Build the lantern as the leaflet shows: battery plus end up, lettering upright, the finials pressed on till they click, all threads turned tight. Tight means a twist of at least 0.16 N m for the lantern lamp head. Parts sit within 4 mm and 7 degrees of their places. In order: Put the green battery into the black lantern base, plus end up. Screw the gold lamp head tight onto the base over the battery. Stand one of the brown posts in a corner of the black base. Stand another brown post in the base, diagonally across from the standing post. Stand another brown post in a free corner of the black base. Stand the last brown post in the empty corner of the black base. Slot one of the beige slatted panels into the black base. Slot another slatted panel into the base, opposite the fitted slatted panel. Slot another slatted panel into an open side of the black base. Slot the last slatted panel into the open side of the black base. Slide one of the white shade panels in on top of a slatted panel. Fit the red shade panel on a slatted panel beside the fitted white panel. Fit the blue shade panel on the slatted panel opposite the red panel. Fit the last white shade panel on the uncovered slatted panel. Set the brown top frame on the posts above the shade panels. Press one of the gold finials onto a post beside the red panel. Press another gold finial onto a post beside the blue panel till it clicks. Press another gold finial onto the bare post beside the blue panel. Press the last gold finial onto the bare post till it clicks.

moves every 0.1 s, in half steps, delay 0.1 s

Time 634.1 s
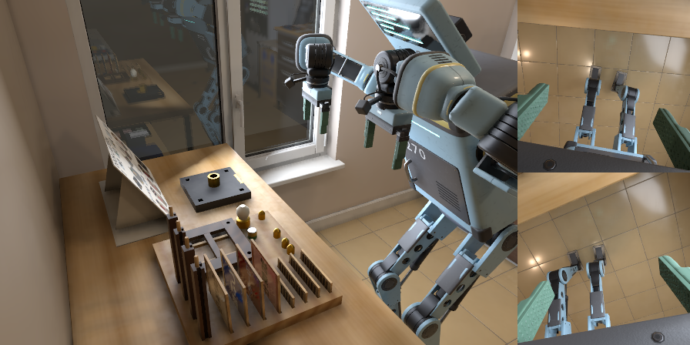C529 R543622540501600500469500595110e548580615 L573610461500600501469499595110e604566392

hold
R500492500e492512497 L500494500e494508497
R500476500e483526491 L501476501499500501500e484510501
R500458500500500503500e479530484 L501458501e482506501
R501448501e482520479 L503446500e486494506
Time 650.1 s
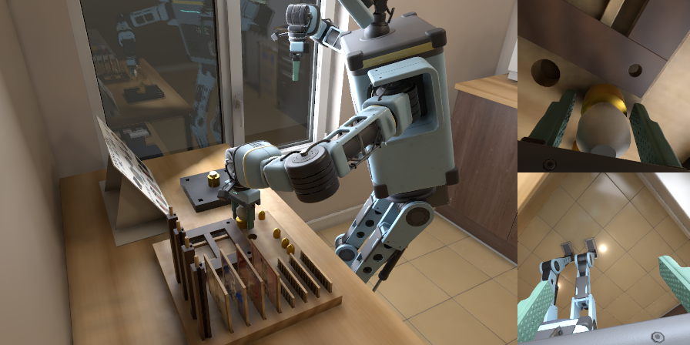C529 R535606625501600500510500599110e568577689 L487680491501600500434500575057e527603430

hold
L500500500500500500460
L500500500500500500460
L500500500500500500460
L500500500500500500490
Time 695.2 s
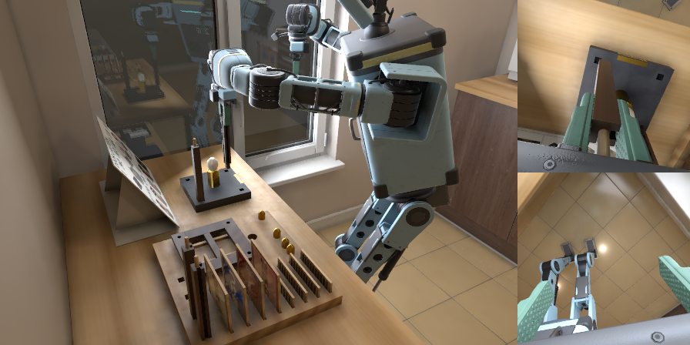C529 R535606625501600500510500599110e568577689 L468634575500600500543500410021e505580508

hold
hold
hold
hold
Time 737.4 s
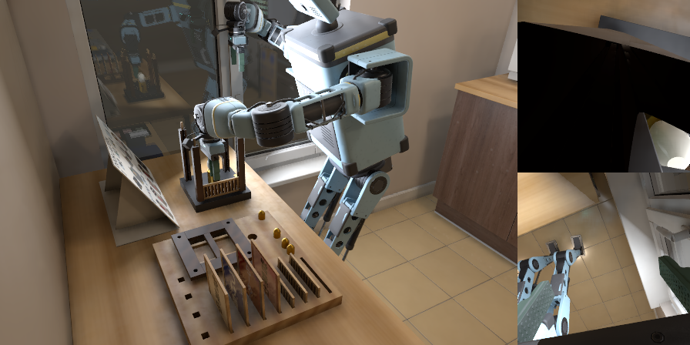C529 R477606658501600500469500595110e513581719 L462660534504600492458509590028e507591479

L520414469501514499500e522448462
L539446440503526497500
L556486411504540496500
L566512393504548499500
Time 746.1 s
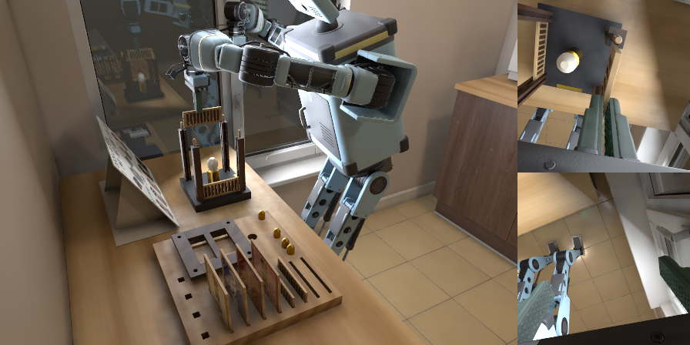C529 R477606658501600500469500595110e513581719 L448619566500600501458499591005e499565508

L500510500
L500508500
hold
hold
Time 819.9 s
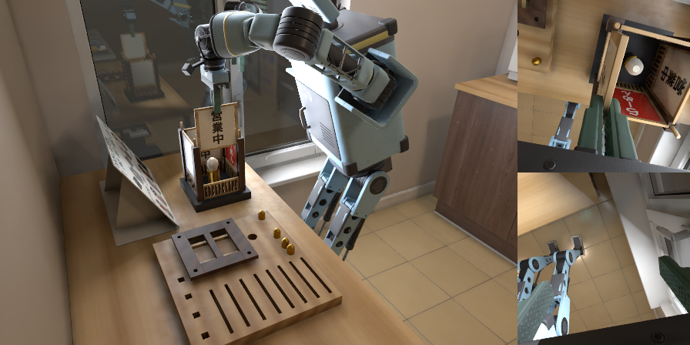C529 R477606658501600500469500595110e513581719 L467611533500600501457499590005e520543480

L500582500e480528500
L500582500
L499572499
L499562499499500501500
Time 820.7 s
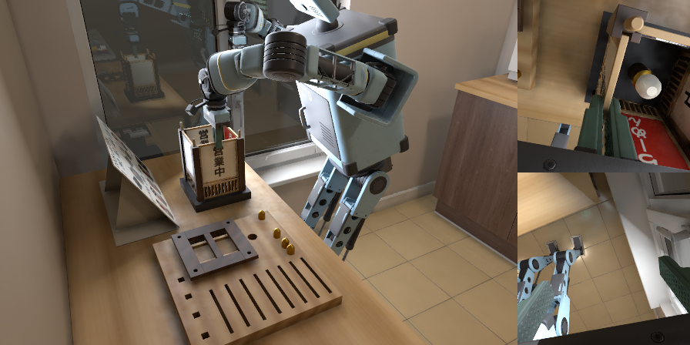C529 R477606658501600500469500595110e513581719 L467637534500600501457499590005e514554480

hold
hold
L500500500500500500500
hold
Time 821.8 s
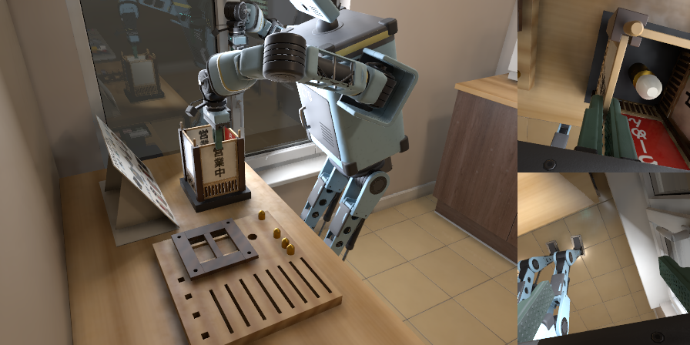C529 R477606658501600500469500595110e513581719 L467637533500600501457499590005e514554479

hold
hold
hold
L500492500
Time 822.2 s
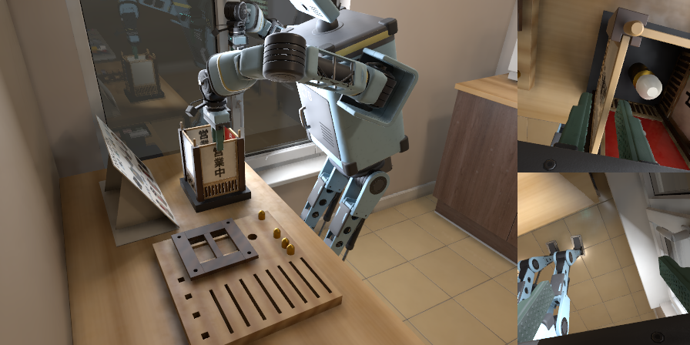C529 R477606658501600500469500595110e513581719 L467637533500600501457499590026e514554479

L500460500
L501430493500504500500
L502422470500518500500
L502442439500534500500e537484461
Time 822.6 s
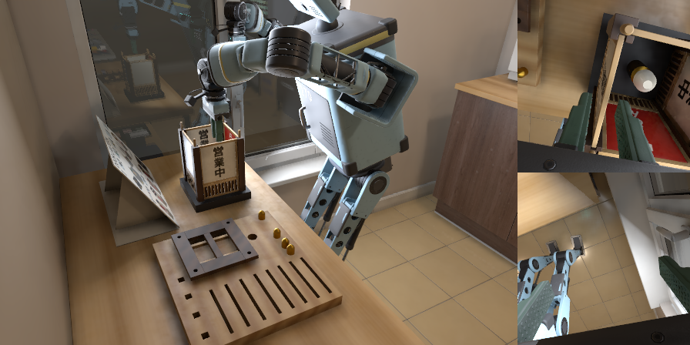C529 R477606659501600500469500595110e513581719 L467627532500600501459499591026e516551478

L499496411500552500500e536514445
L500548391499564499500e532544435
L498574387499570499500e532556435
L500576388499570499500
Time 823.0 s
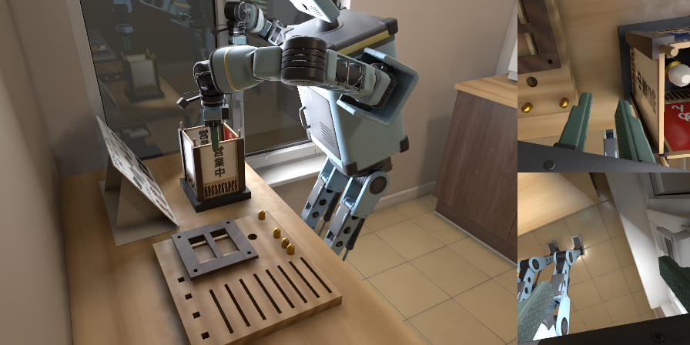C529 R477606658501600500469500595110e513581719 L467629513500600501498499600026e524553467

L501578390499570499500
L498576390500570500500
L500578388500572500500e529550464
L500576391497570500500e526544472
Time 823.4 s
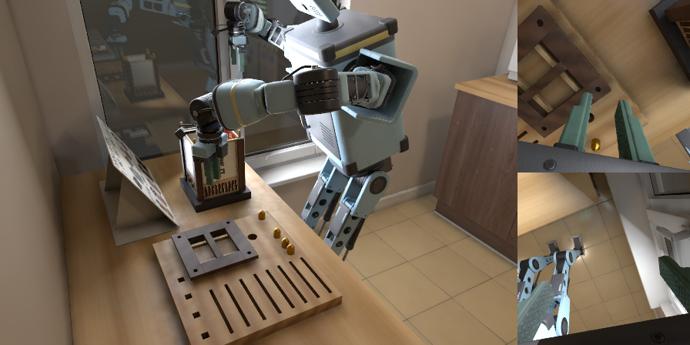C529 R477606658501600500469500595110e513581719 L466646489501600501548499588026e531566456

L498574392497570500500e520546478
L498568401500564500500e517544483
L502558419500552500500e513536487
L501538443499538501500
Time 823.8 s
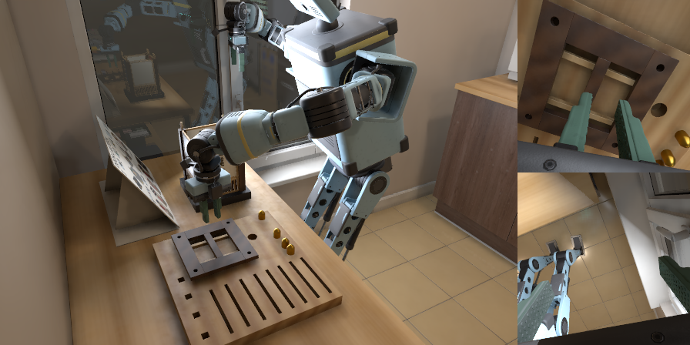C529 R477606658501600500469500595110e513581719 L466662465500600501586499551026e536578450

L500520472499520499500
L499504493
hold
hold
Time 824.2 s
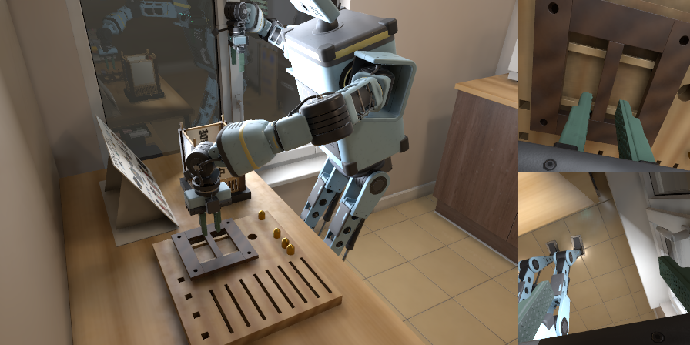C529 R477606658501600500469500595110e513581719 L466665461501600500590499544026e536580450

L501522501501500501514
L503544503
L503554503
L500550503
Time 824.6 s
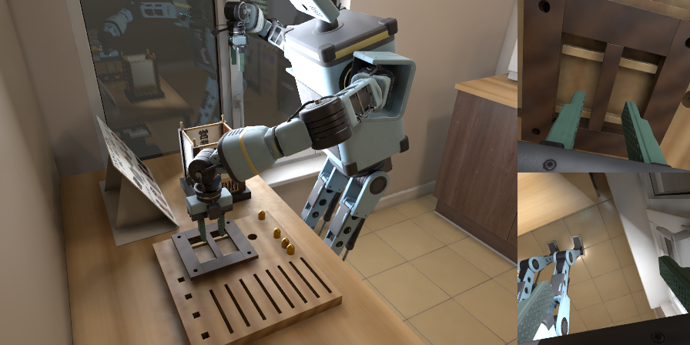C529 R477606658501600500469500595110e513581719 L467672462500600501590499544040e535584450

L501546501
L500536500
L499520499
L500508500
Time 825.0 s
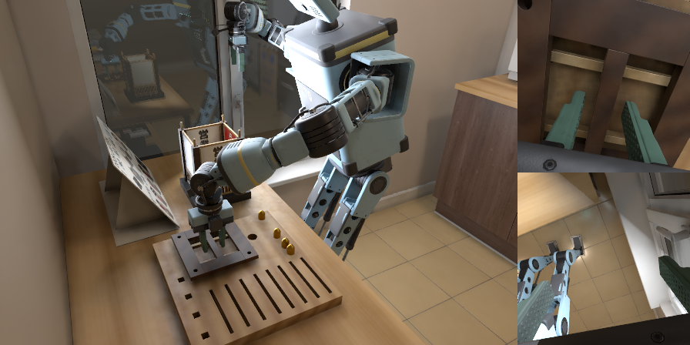C529 R477606658501600500469500595110e513581719 L467680462500600501590499544040e533588451

hold
hold
L500500500500498500460
hold
L500500500500500500500
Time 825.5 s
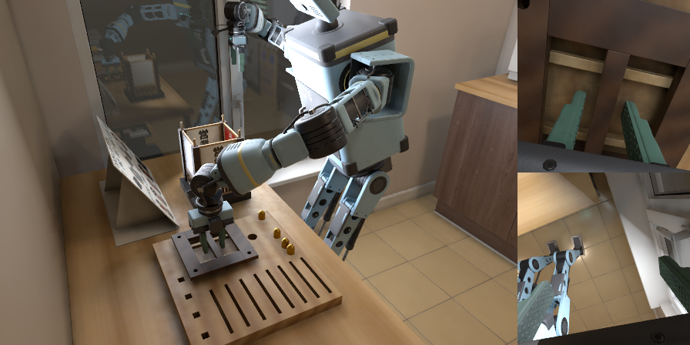C529 R477606658501600500469500595110e513581719 L467680462500600501590499544024e534588451

hold
L500492500e499490501
L500460500e504472496
L499420501e516456490
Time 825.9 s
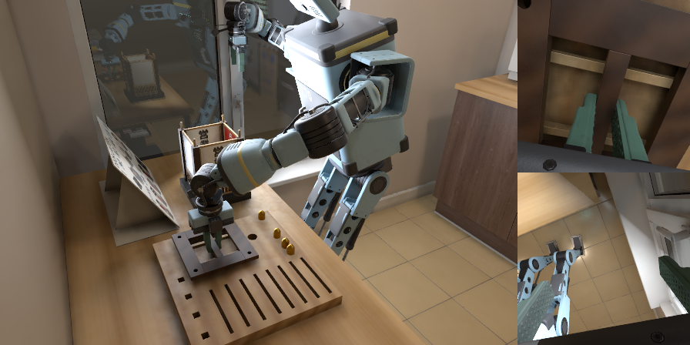C529 R477606658501600500469500595110e513581719 L467679462500600501590499544017e534586451

L501390507e521446487
L500372517e521440490
L502376540e514442497
L499386562e504444507
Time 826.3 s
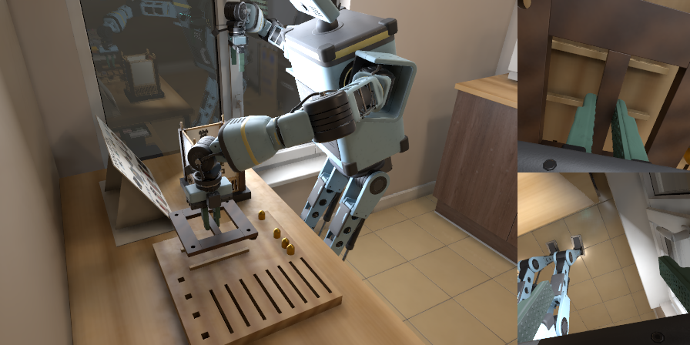C529 R477606658501600500469500595110e513581719 L467655464500600501590500544017e538574449

L499398585e493448515
L499412602e481452524
L499422610e471456531
L497426615e469454536
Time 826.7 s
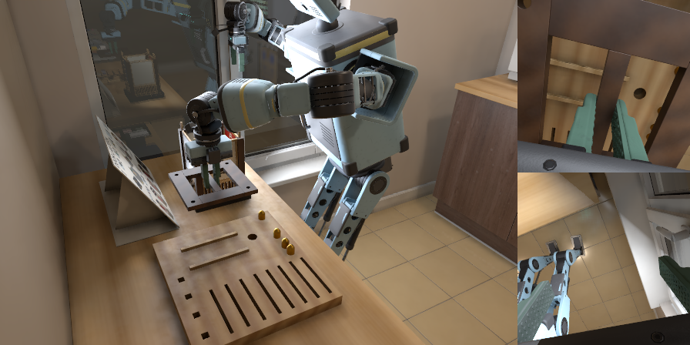C529 R477606658501600500469500595110e513581719 L467636480500600501590500544017e537565452

L500432615501502501500e467456541
L499428616501502501500e464458546
L499428616e460456556
L499432616e460458562
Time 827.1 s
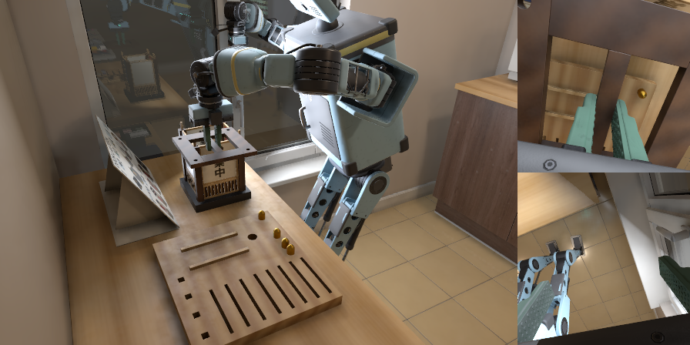C529 R477606658501600500469500595110e513581719 L467619508500600501590500543017e527553464

L497428615e463456565
L499434607501502501500e467462566
L501452586e475472555
L499460562e484476544
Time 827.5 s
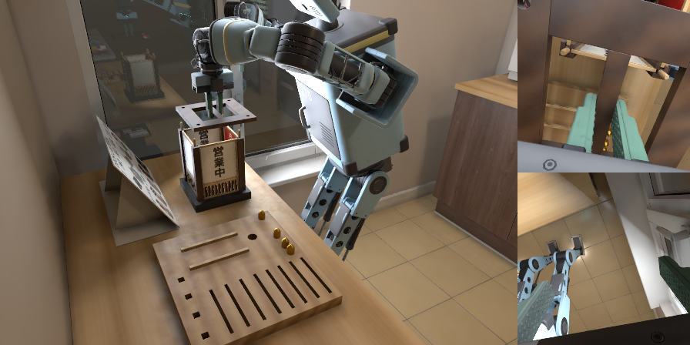C529 R477606659501600500469500595110e513581719 L467605532500600501591500542017e520545478

L501482533e491490523
L500492508e500492508
Le499500501
hold
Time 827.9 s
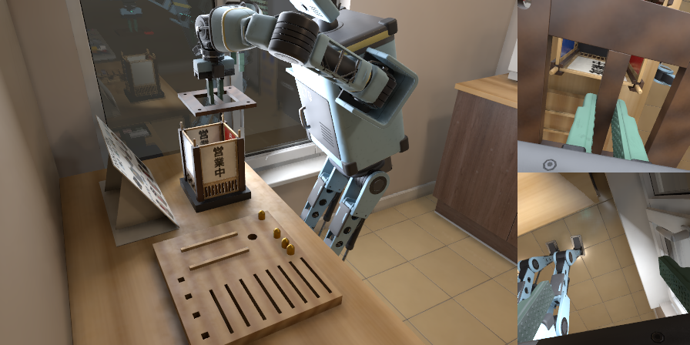C529 R477606658501600500469500595110e513581719 L467601538500600501591500542017e519543481

hold
L490520515
L480538531
L474554542499500499500e466520539
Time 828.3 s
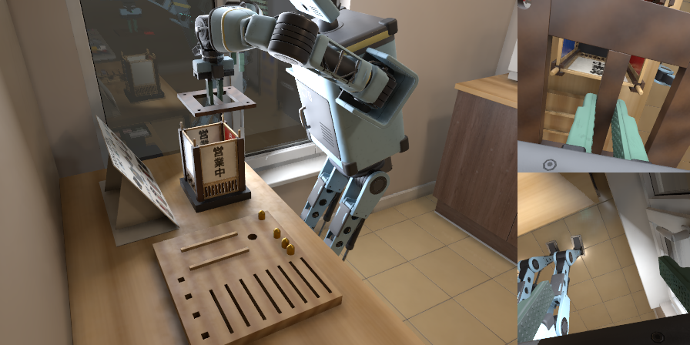C529 R477606658501600500469500595110e513581719 L465604540500600501591500542017e516546483

L471560545e463524545
L474562542e464530541
L480560534499498501500e470532532
L488550520e480522522
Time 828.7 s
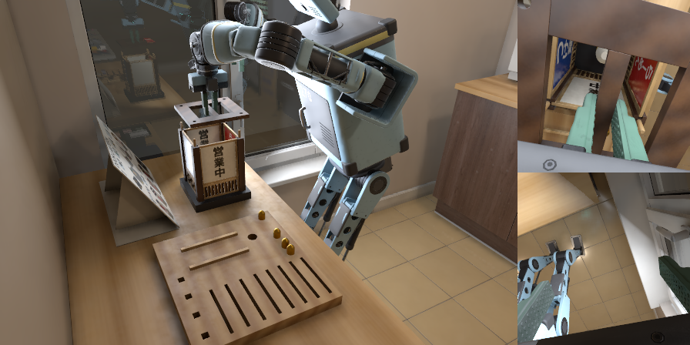C529 R477606659501600500469500595110e513581719 L459617549501600500590499543017e508552492

L494542508e490518507
L499524501e494510503
hold
hold
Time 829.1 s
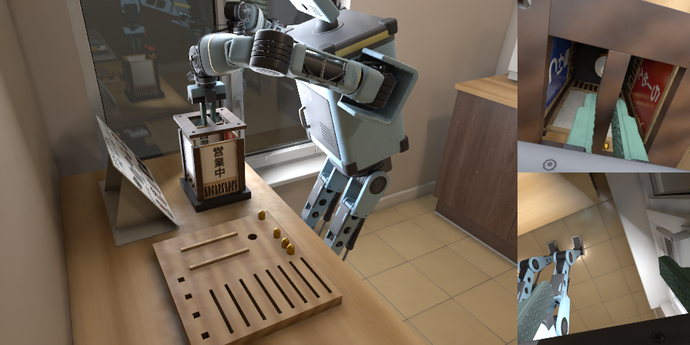C529 R477606658501600500469500595110e513581719 L458625550500600500590500543017e507554493

hold
L500498500
L500504500500502500500
L500508500
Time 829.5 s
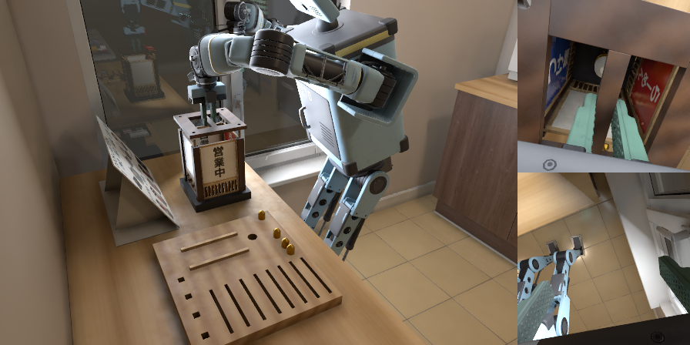C529 R477606658501600500469500595110e513581719 L458625551500600500590500543017e507554493

L500510500
L499510501
L500510500
L500510500
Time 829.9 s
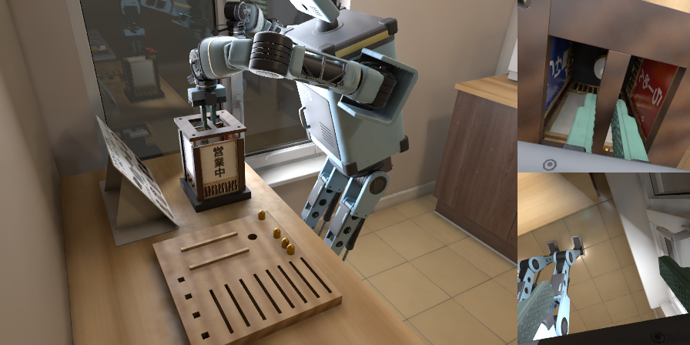C529 R477606658501600500469500595110e513581719 L458627551500600500590500543017e506556493

L500510500
L500512500
L500512500
L500510500
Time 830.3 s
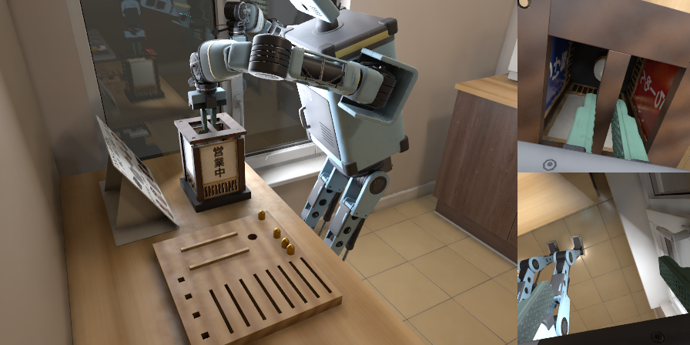C529 R477606658501600500469500595110e513581719 L458629551500600500590500543017e506557493

L500510500
L500510500
L500510500
L500510500
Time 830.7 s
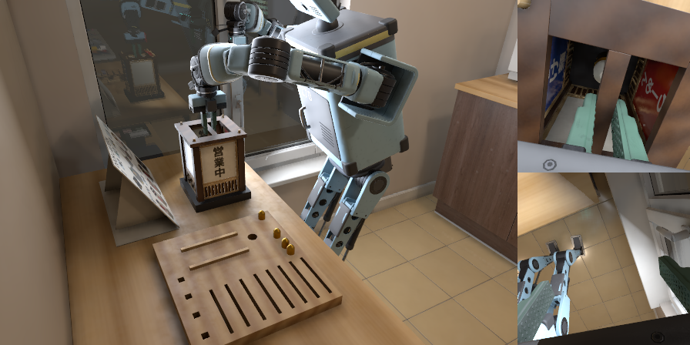C529 R477606658501600500469500595110e513581719 L458632551500600500590500543017e505558493

hold
L500498500500500500500
L500498500
hold
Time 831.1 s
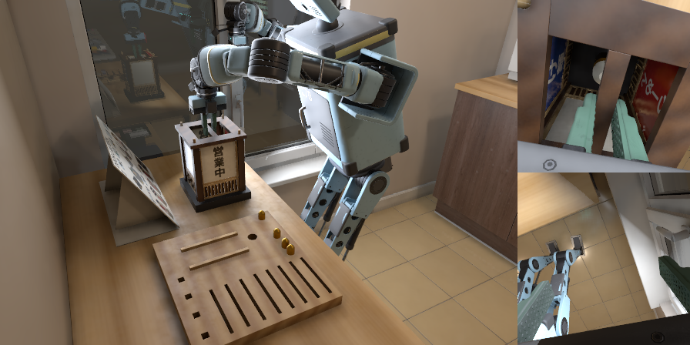C529 R477606658501600500469500595110e513581719 L458633551500600500590500543017e505559493

hold
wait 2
L500498500500500500523
L500500500
hold
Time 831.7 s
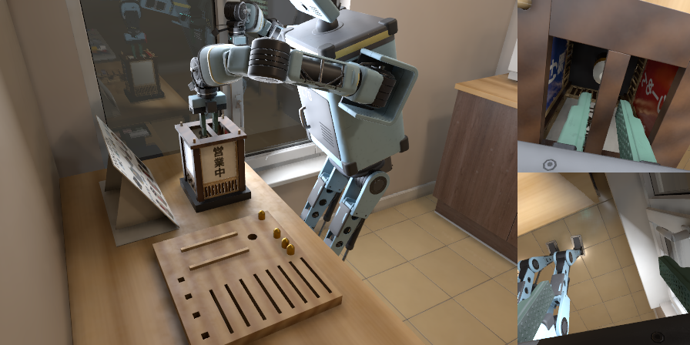C529 R477606658501600500469500595110e513581719 L458632551500600500590500543040e505559493

hold
hold
L500478500
L501444499
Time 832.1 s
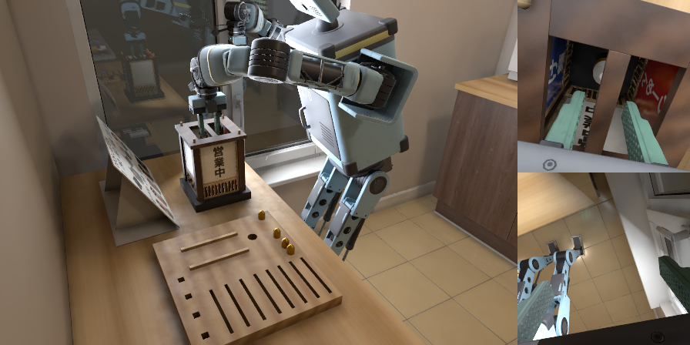C529 R477606658501600500469500595110e513581719 L458631551500600500591499543040e506558493

L516430482
L540442455e539460451
L559472428e553470423
L569508413e556492411
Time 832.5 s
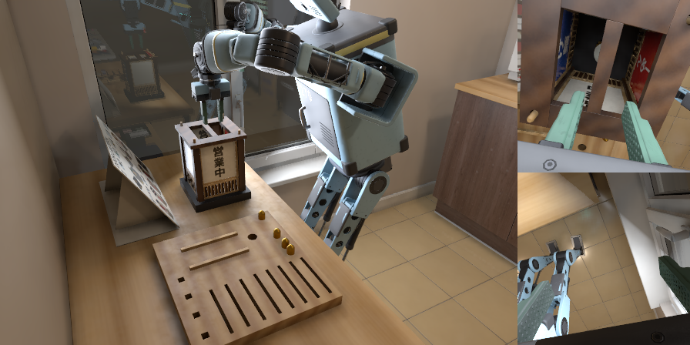C529 R477606659501600500469500595110e513581719 L464620544500600500591500542040e510552487

L574534407e560508407
L574540407e566514410
L573538409500498500500e573516414
L574540410e577520422
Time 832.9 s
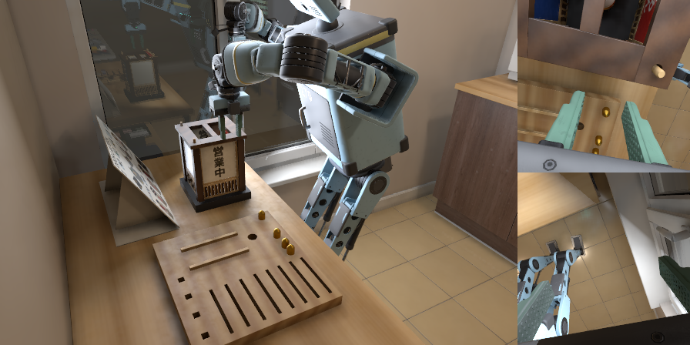C529 R477606658501600500469500595110e513581719 L480626525500600501590500543040e524552468

L574542410
L572550413
L559568426500500497500
L543592444e541546465
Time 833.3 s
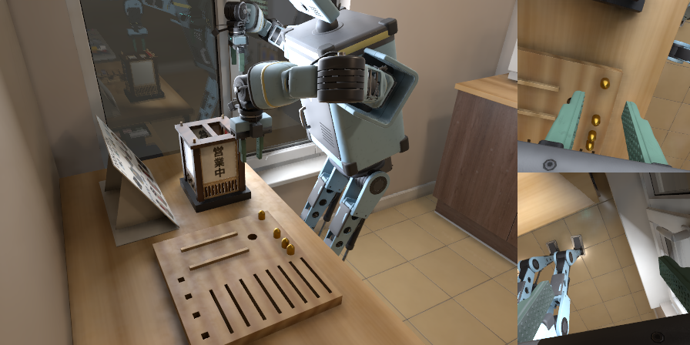C529 R477606658501600500469500595110e513581719 L497639504500600501590500543040e545562448

L527608465
L514612483e493566490
L506598492e486568494
L501574496
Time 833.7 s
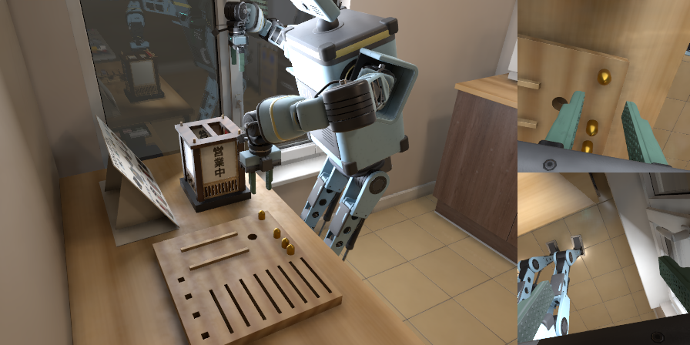C529 R477606658501600500469500595110e513580719 L501661500501600501590499543040e546575445

L500542500
L499516501
hold
L500500500
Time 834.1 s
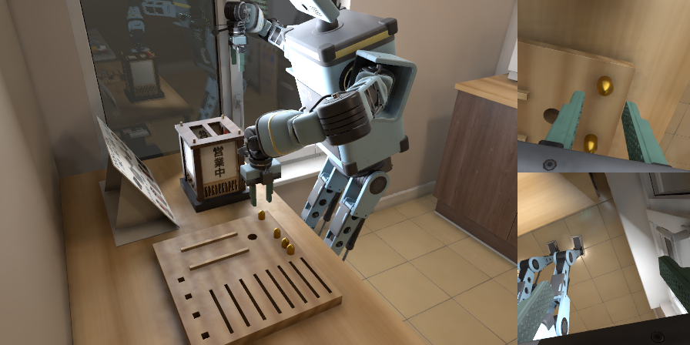C529 R477606658501600500469500595110e513581719 L501667500500600501590499544040e544578446

hold
L501518501
L503548503499498501500
L503564503e489548503
L501560501e493550504
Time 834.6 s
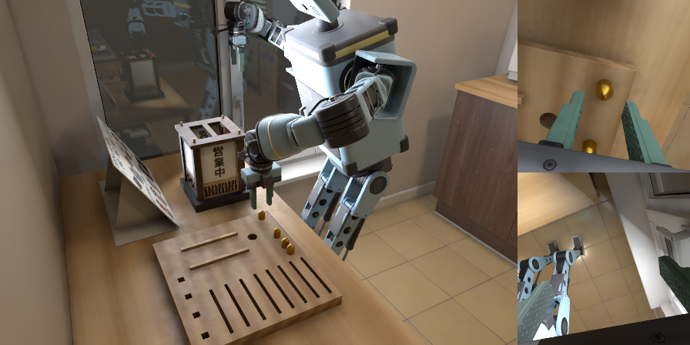C529 R477606658501600500469500595110e513581719 L501674500500600501590500544040e542583446

L500540500500500500500e496532504
L500516500
L500504500
hold
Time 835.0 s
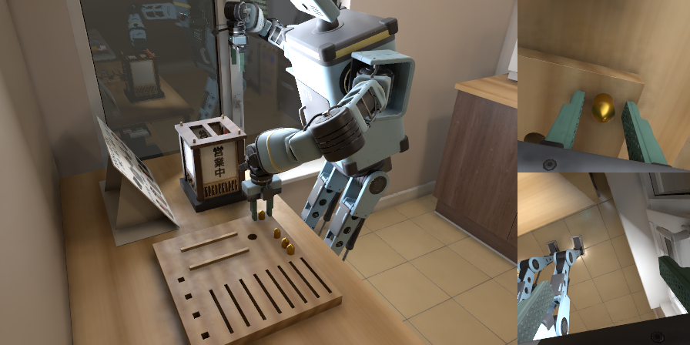C529 R477606658501600500469500595110e513580719 L501681500500600501590500544040e542587447

hold
L500500500
L500500500500500500460
hold
hold
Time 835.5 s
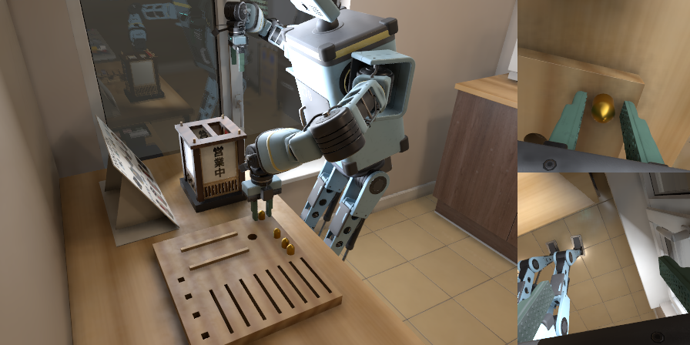C529 R477606658501600500469500595110e513580719 L501681500500600501590500544022e542587447

hold
L500492503
L499462507
L493430515
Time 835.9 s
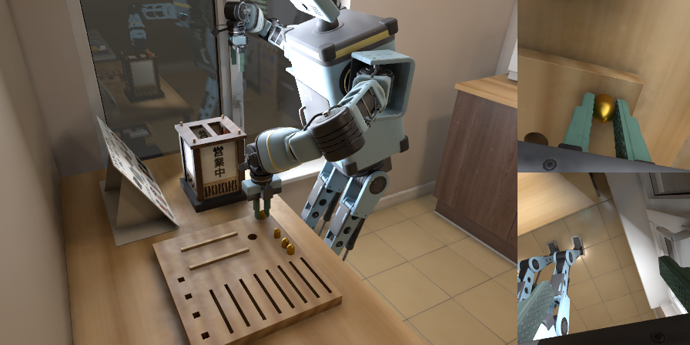C529 R477606658501600500469500595110e513580719 L501679500500600501590500544021e542587447

L486408534
L478400552e469448519
L473396563e457442528
L471396565e457444531
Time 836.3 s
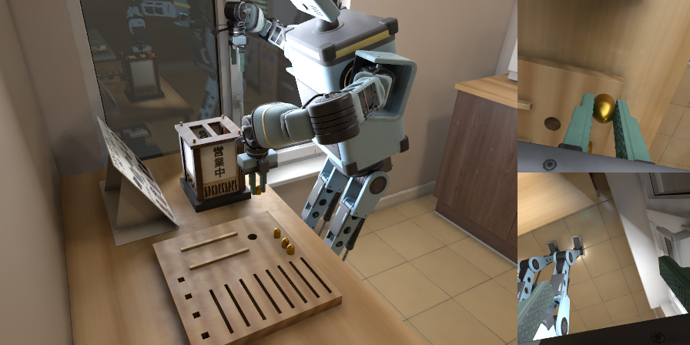C529 R477606658501600500469500595110e513580719 L496656510500600500590500544021e537575450

L474398562e460446536
L474396562e464444538
L473394563e464442543
L472400566501500499500e464444549
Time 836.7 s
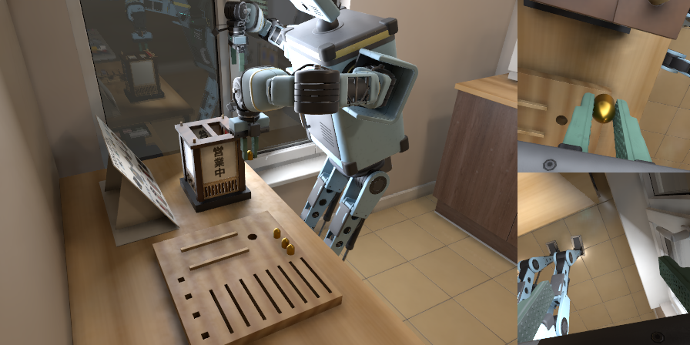C529 R477606658501600500469500595110e513581719 L491634523500600500590500544021e528563458

L468406573
L464416583501500501500
L461440594
L455460603e444474591
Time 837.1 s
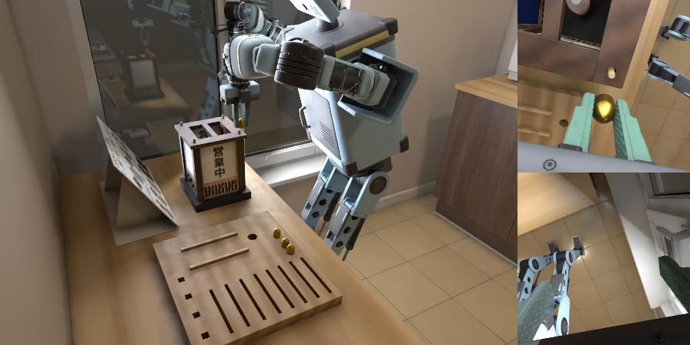C529 R477606658501600500469500595110e513581719 L483616541500600501590500544021e518554473

L452490608e441490600
L449508611e442502607
L452522608e449512606
L457522599
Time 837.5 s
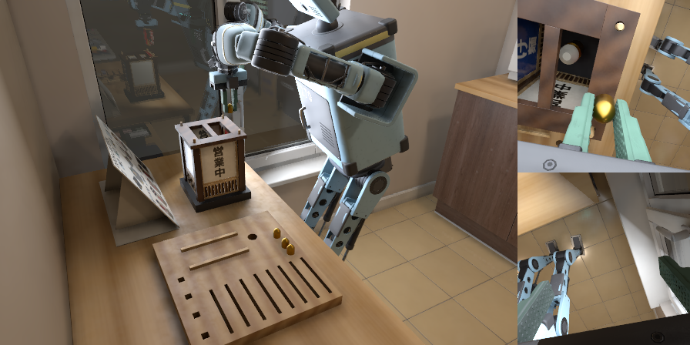C529 R477606658501600500469500595110e513581719 L473617564501600500590499544021e506553496

L468526573
L480526542
L489516517
hold
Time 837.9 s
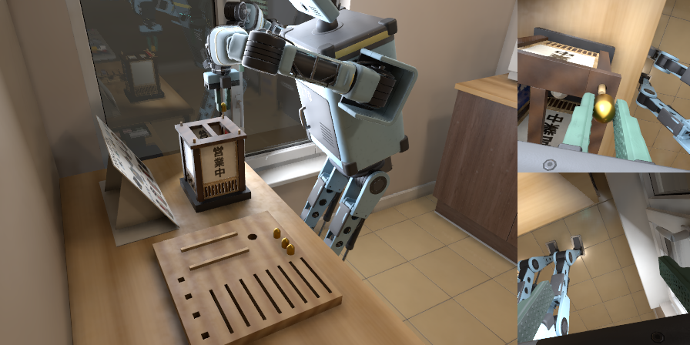C529 R477606659501600500469500595110e513581719 L468621575500600501590499544021e502557506

hold
L501502499
hold
L499506499
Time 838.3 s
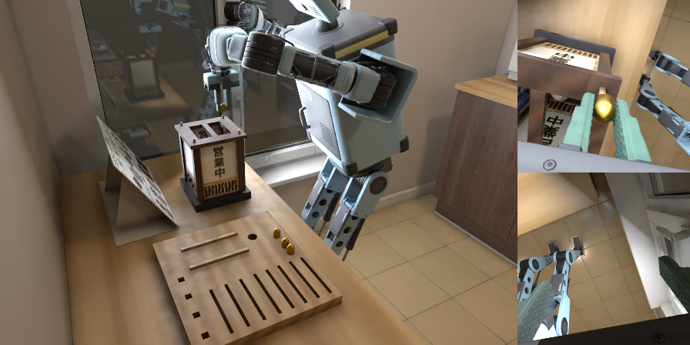C529 R477606658501600500469500595110e513581719 L468621575500600501590500544021e502557507

L497510500
L499512501
L499510501
L500510500
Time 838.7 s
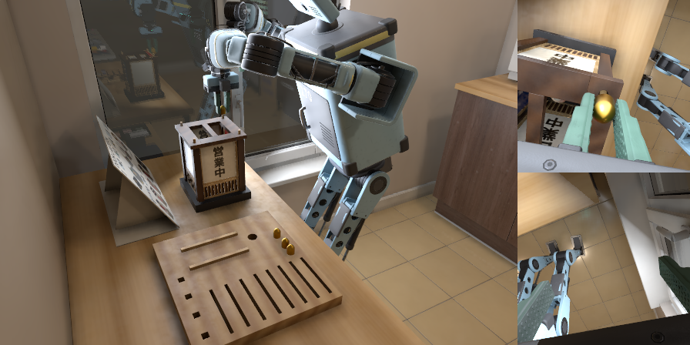C529 R477606658501600500469500595110e513581719 L467624575500600501590500544021e501559507

L500512500
L500512500
L500510500
L500510500
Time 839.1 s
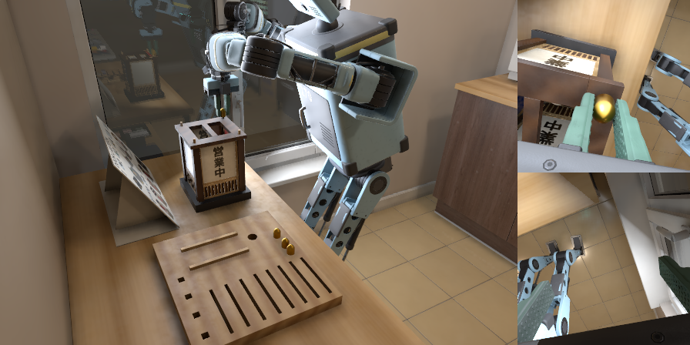C529 R477606658501600500469500595110e513581719 L467626575500600501590500544021e501560507

L500510500
L500512500
L500512500
L500514500e501500499
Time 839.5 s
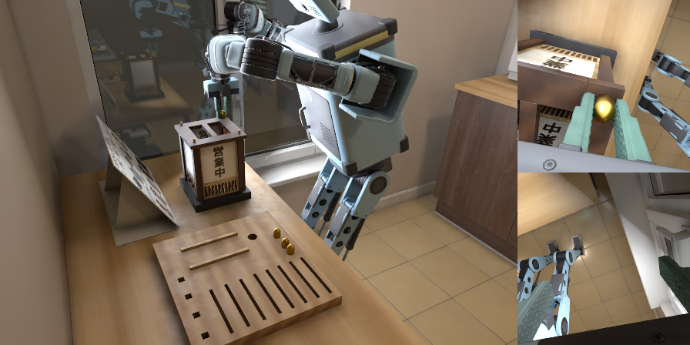C529 R477606658501600500469500595110e513581719 L467628576500600501590500544021e501561507

L500518500
L500524500
L497500500500500500500
L499498499
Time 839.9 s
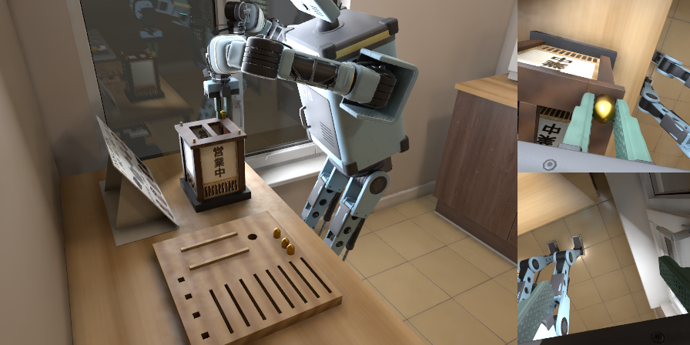C529 R477606658501600500469500595110e513581719 L467628576500600501590500544021e501561507

hold
hold
hold
L500498500
